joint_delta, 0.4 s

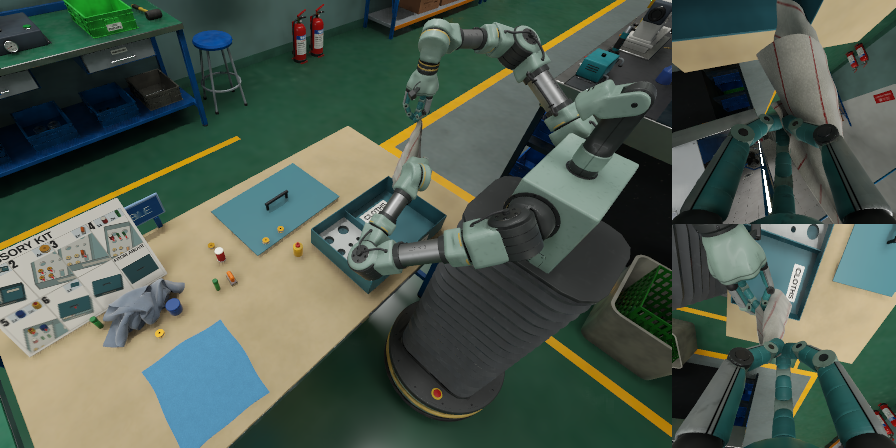R joints 118 12 -96 79 -102 117 -139, 504 -22 451, 0 0 -100, 97 -25 0, 0, tips 0 -8 148, 2 4 145, -7 3 148. L joints 47 33 -54 132 -152 75 95, 444 -28 276, 39 -76 -52, 86 51 -10, 0, tips 0 6 148, 7 -5 148, -7 -5 148. Torso joints 455. Base. Camera -1 855 1062, 43 -47 -77, -69 -72 5

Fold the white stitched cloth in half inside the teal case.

R485495498500496486499546t500533476i469480469m538479463 L567482489506547647585547t500468476i463522463m537523462 B500500500
